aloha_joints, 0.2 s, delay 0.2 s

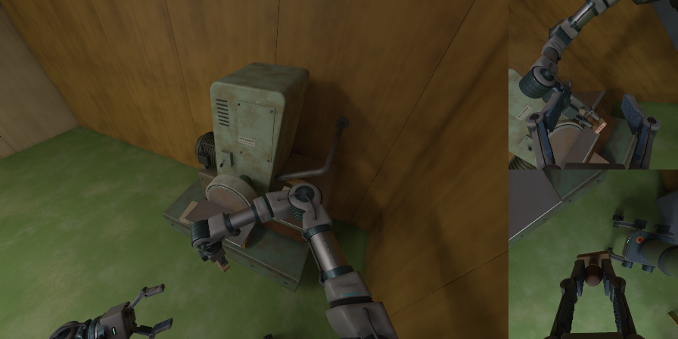R joints 98 15 -107 102 -89 84 -18, 427 -29 174, 5 -17 -98, -97 -24 0, 24. L joints 17 82 -38 133 -8 43 -151, 290 138 314, 0 -100 1, -71 -1 -70, 80. Torso joints 433. Base. Head -20 41. Camera 70 -29 922, 70 -26 -66, -34 -94 0
[0.288, 1.436, -0.669, 2.326, -0.144, 0.744, -2.640, 0.83, 1.713, 0.263, -1.861, 1.785, -1.562, 1.467, -0.307, 0.25, 0.433, 0.000, 0.000, 0.000, -0.350, 0.722]

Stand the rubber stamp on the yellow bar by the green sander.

[0.286, 1.437, -0.668, 2.324, -0.140, 0.748, -2.644, 0.83, 1.713, 0.261, -1.860, 1.784, -1.562, 1.468, -0.306, 0.15, 0.433, 0.072, -0.088, 0.213, -0.349, 0.722]
